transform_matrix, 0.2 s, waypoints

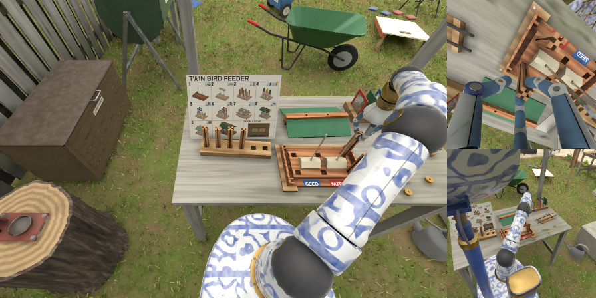R 532 -394 978, -1 -1 -100, -3 100 -1, 26, tips 0 -28 147, 16 7 147, -16 6 147. Base. Head 0 54. Camera 13 151 1593, 59 0 -81, 0 -100 0
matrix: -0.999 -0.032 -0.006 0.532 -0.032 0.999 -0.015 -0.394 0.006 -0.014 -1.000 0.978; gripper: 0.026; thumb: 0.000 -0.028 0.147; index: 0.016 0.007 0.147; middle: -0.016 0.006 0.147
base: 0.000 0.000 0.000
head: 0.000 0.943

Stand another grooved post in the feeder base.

matrix: -0.999 -0.032 -0.006 0.531 -0.032 0.999 -0.014 -0.394 0.007 -0.014 -1.000 0.971; gripper: 0.012; index: 0.008 0.006 0.144; middle: -0.007 0.004 0.143
head: 0.018 0.948
